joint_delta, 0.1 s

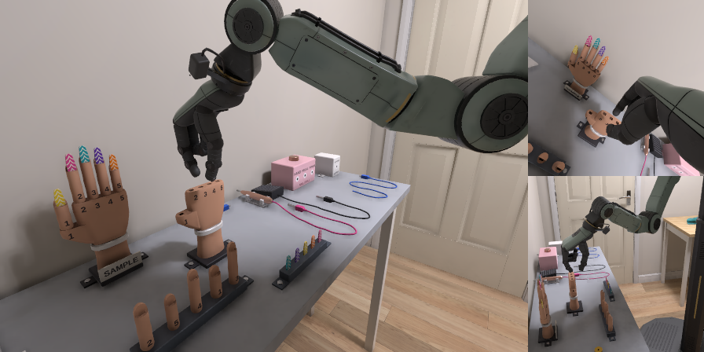R joints -73 31 87 -20 -87 29, 333 626 202, 1 -2 -100, 78 63 0, 10, tips 20 36 148, 21 78 149, 8 52 88, -13 49 79. Torso joints 740. Base. Camera -157 622 349, 92 -21 -32, -23 -97 -2

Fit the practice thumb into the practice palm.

R455475527481487502506t500496501i500503500m500500501r500500500
